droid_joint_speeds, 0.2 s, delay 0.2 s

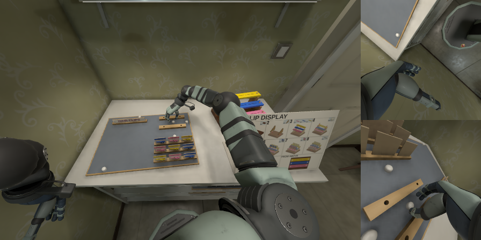R joints 101 24 30 46 -5 -64 -96, 619 -219 47, 1 0 -100, 8 100 0, 30, tips 12 18 105, 20 61 106, 6 61 105, -8 34 55. L joints 162 23 41 133 70 -51 -32, 265 249 226, -71 44 -55, -62 0 79, 81, tips 13 10 103, 18 -89 104, 3 -90 105, -11 -90 102. Torso joints 713. Base. Head -26 47. Camera 126 -35 606, 61 -30 -73, -43 -90 0

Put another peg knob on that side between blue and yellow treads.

[-0.03, 0.00, 0.00, -0.01, -0.01, 0.01, -0.01, 0.62, 0.000, 0.000, 0.000, 0.000, 0.000, 0.000, 0.000, 0.000, 0.000, 0.000, 0.000, 0.000, 0.00, 0.00, 0.00, 0.00, 0.00, 0.00, 0.00, 0.00, 0.000, 0.000, 0.000, 0.000, 0.000, 0.000, 0.000, 0.000, 0.000, 0.000, 0.000, 0.000, 0.000, 0.000, 0.000, 0.00, 0.00, 0.00]
